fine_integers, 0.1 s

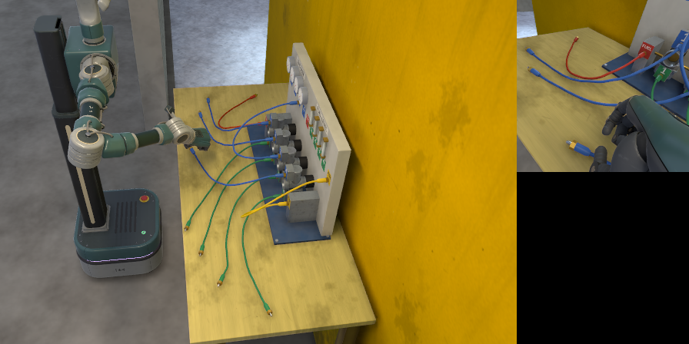R 385 -228 58, -15 37 -92, 92 38 0, 7, tips 17 31 106, 18 63 108, 7 43 74, -10 40 66, -21 39 59. Base. Camera 345 -1707 1295, 14 72 -68, 99 -15 5
38507,-22780,5761,-15446,-23110,-3277,744,1737,3071,10599,1765,6317,10826,666,4313,7401,-968,4019,6574,-2127,3883,5926,0,0,0

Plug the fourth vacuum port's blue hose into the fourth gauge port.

38073,-21682,4375,-15971,-22771,-3390,1015,1737,2877,10600,1765,6509,10730,664,4322,7420,-978,4015,6610,-2074,3909,5867,-3,2,1
